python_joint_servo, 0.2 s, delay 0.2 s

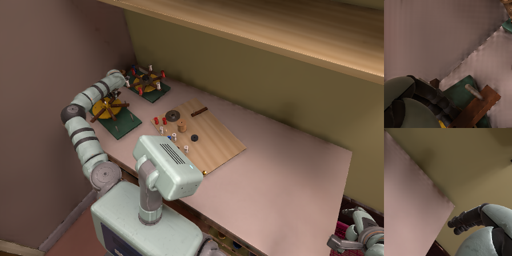R joints -66 88 133 104 155 -123 59, 325 -456 332, 0 0 -100, 100 0 0, 81, tips 13 -10 103, 18 89 104, 3 90 105. L joints 104 96 -97 71 103 -100 128, 526 658 63, 1 0 -100, 13 -99 0, 13, tips 13 -25 105, 20 -50 105, 6 -50 105. Torso joints 113. Base. Camera 25 -220 919, 51 35 -79, 53 -84 -3
right.servo_j([-1.150, 1.544, 2.322, 1.811, 2.711, -2.148, 1.022])
right.gripper.move(0.081)
right.move_thumb(0.013, -0.010, 0.103)
right.move_index(0.018, 0.089, 0.104)
right.move_middle(0.003, 0.090, 0.105)
left.servo_j([1.823, 1.674, -1.700, 1.232, 1.804, -1.751, 2.232])
left.gripper.move(0.013)
left.move_thumb(0.013, -0.025, 0.105)
left.move_index(0.020, -0.050, 0.105)
left.move_middle(0.006, -0.050, 0.105)
torso.move(0.113)
base.move(0.000, 0.000, 0.000)

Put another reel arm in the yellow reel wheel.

left.servo_j([1.819, 1.615, -1.712, 1.114, 1.871, -1.841, 2.347])
left.gripper.move(0.000)
left.move_thumb(0.015, -0.039, 0.101)
left.move_index(0.019, -0.045, 0.104)
left.move_middle(0.005, -0.043, 0.102)
